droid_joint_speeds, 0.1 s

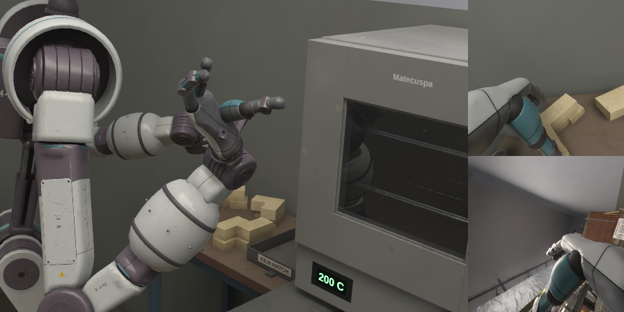R joints 3 16 30 140 -109 -70 129, 253 -580 1410, 22 -80 56, -90 6 43, 119, tips 21 -14 152, 30 130 154, 6 130 155. L joints 16 42 -25 125 -1 -97 86, 546 325 894, 16 -1 -99, -63 -77 -9, 115, tips 21 10 153, 30 -125 154, 6 -125 154. Torso joints 554. Base. Camera -157 -1570 1642, 36 88 -31, 93 -37 3

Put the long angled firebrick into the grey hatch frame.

[0.00, 0.00, 0.00, 0.00, 0.00, 0.00, 0.00, 0.00, 0.000, 0.000, 0.000, 0.000, 0.000, 0.000, 0.000, 0.000, 0.000, -0.03, -0.15, 0.03, -0.05, -0.19, -0.15, 0.24, 0.04, 0.000, 0.000, 0.000, 0.000, 0.000, 0.000, 0.000, 0.000, 0.000, -0.001, 0.000, 0.000, 0.00]
